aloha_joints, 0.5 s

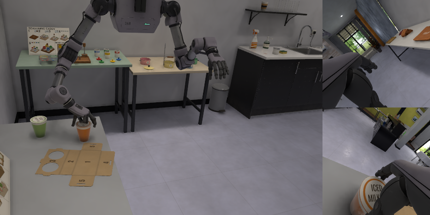R joints -4 33 59 -98 70 69, 342 -363 98, 1 6 -100, 28 96 6, 96, tips 15 -12 123, 26 105 124, 5 106 125, -11 40 66, -27 37 60. L joints 8 16 124 18 -72 0, 541 303 421, 37 -2 -93, -92 17 -36, 96, tips 15 12 123, 26 -105 124, 5 -106 125, -16 -106 122, -40 -102 103. Torso joints 684. Base. Camera 1727 -479 855, -84 35 -42, 35 93 9
[0.137, 0.285, 2.166, 0.314, -1.256, 0.005, 1.00, 0.015, 0.012, 0.123, 0.026, -0.105, 0.124, 0.005, -0.106, 0.125, -0.016, -0.106, 0.122, -0.040, -0.102, 0.103, -0.062, 0.584, 1.028, -1.704, 1.226, 1.202, 1.00, 0.015, -0.012, 0.123, 0.026, 0.105, 0.124, 0.005, 0.106, 0.125, -0.011, 0.040, 0.066, -0.027, 0.037, 0.060, 0.684, 0.000, 0.000, 0.000]

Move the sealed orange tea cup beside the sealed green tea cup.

[0.137, 0.285, 2.166, 0.314, -1.256, 0.005, 1.00, 0.015, 0.012, 0.123, 0.026, -0.105, 0.124, 0.005, -0.106, 0.125, -0.016, -0.106, 0.122, -0.040, -0.102, 0.103, -0.055, 0.576, 1.007, -1.709, 1.222, 1.186, 0.96, 0.015, -0.005, 0.124, 0.025, 0.098, 0.125, 0.005, 0.099, 0.125, -0.011, 0.040, 0.066, -0.027, 0.037, 0.060, 0.684, 0.000, 0.000, 0.000]
